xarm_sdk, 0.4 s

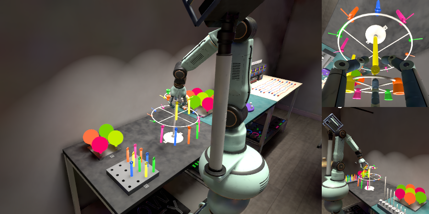R 346 -22 1073, 25 -26 -93, 93 33 16, 54, tips 0 -25 146, 21 12 147, -49 28 147. Base. Camera -385 866 1579, 63 -65 -42, -70 -71 4
arm.set_servo_cartesian([346.2, -22.0, 1073.3, 170.5, 18.7, 106.3])
arm.set_gripper_position(324)
arm.move_thumb(0.0, -24.8, 146.3)
arm.move_index(20.9, 11.9, 146.6)
arm.move_middle(-48.7, 28.2, 146.6)
base.move(0.0, 0.0, 0.0)

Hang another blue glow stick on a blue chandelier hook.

arm.set_servo_cartesian([344.4, -20.0, 1101.2, 170.5, 18.7, 106.3])
arm.set_gripper_position(323)
arm.move_thumb(0.0, -24.2, 146.3)
arm.move_index(21.2, 12.1, 146.6)
arm.move_middle(-48.5, 28.0, 146.6)
base.move(-0.1, 0.0, 0.0)
